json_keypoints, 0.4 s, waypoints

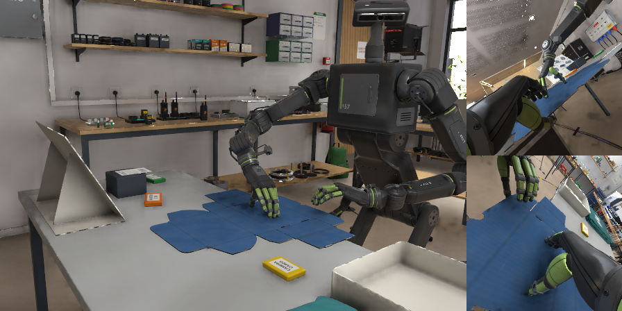R 515 -8 795, 3 3 -100, 0 100 3, 96, tips 15 -12 123, 21 106 124, 4 106 126, -13 107 122, -28 104 102. L 368 100 800, 63 -45 -63, -53 35 -77, 50, tips 15 -14 124, 21 -79 126, 4 -79 125, -12 -80 122, -27 -81 109. Base. Camera 1286 894 1202, -57 -80 -20, -81 58 1
{"right": {"points": [511.3, -11.3, 915.3, 515.4, -66.2, 794.0, 515.0, 49.8, 796.9], "thumb": [14.9, -12.0, 122.7], "index": [21.1, 105.8, 124.2], "middle": [4.2, 105.8, 125.6], "ring": [-12.5, 106.8, 121.6], "little": [-28.1, 104.4, 102.2]}, "left": {"points": [292.2, 154.1, 876.6, 349.1, 112.4, 773.4, 386.0, 87.8, 827.4], "thumb": [15.5, -14.2, 124.4], "index": [20.9, -79.1, 125.5], "middle": [3.9, -78.9, 125.1], "ring": [-12.4, -80.2, 121.7], "little": [-27.1, -81.5, 109.1]}, "base": [0.0, 0.0, 0.000]}

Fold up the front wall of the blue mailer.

{"right": {"points": [511.3, -5.6, 899.4, 513.2, -67.8, 781.5, 513.4, 48.2, 777.4], "thumb": [15.9, -9.8, 122.7], "index": [21.1, 105.6, 124.3], "middle": [1.0, 112.0, 126.4], "ring": [-12.6, 106.7, 121.6], "little": [-28.2, 104.3, 102.2]}, "left": {"points": [318.0, 139.2, 922.1, 363.1, 108.0, 811.2, 402.3, 84.7, 849.8], "thumb": [15.4, -14.4, 124.3], "index": [20.9, -79.7, 125.4], "middle": [4.0, -79.1, 125.2], "little": [-27.1, -81.8, 109.1]}, "base": [0.0, -0.1, 0.000]}
